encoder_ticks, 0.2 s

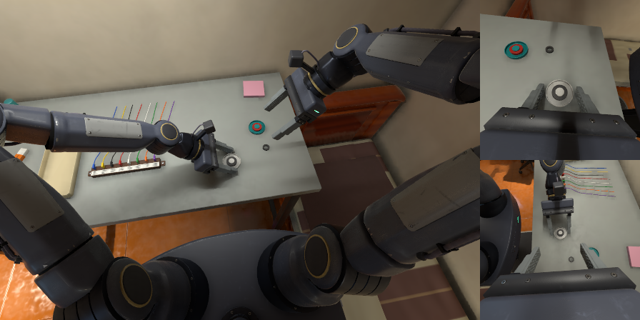R joints 11 10 7 109 19 65 -103, 391 -154 179, 0 63 -78, 100 0 0, 80. L joints 17 50 36 117 -2 15 -81, 391 -42 16, 0 -73 -69, -100 0 0, 63. Torso joints 417. Camera 38 -11 634, 49 -8 -87, -16 -99 0
2176,2156,2126,3284,2268,2785,877,80,2245,2615,2461,3381,2025,2224,1129,63,417

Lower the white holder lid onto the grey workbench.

2176,2156,2126,3283,2268,2785,877,80,2244,2615,2460,3381,2025,2224,1130,72,417
